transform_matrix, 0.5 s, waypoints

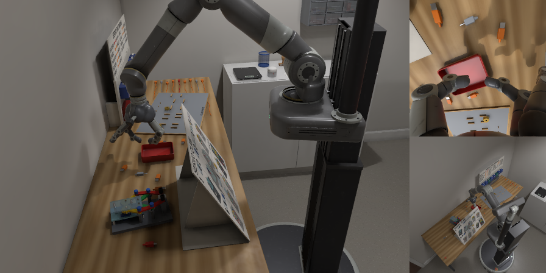R 641 36 934, -1 0 -100, 99 -14 -1, 29, tips 0 -28 157, 30 125 157, 0 24 160, -30 123 158. Base. Camera 222 1142 1611, 14 -86 -50, -99 -14 -4
matrix: 0.143 0.990 -0.008 0.641 0.990 -0.143 -0.003 0.036 -0.004 -0.008 -1.000 0.934; gripper: 0.029; thumb: 0.000 -0.028 0.157; index: 0.030 0.125 0.157; middle: 0.000 0.024 0.160; ring: -0.030 0.123 0.158
base: 0.000 0.000 0.000

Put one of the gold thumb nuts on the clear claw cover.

matrix: -0.385 0.923 -0.019 0.653 0.923 0.385 -0.010 -0.160 -0.002 -0.021 -1.000 0.919; gripper: 0.030; thumb: 0.000 -0.027 0.157; middle: 0.000 0.025 0.160; ring: -0.030 0.124 0.157
